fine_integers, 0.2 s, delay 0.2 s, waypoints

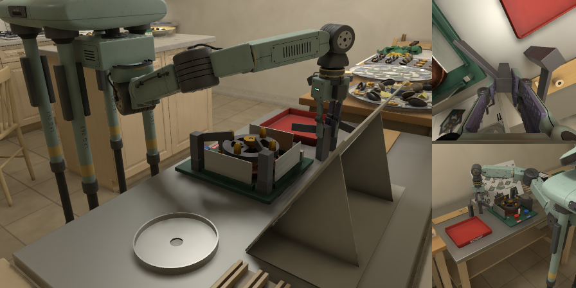R 766 231 91, 1 0 -100, 45 89 0, 26. Base. Camera 1114 -643 445, -60 70 -40, 76 64 -2
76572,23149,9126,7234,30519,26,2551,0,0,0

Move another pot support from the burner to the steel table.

76511,23148,9120,7185,30592,2,3771,-42,-34,0
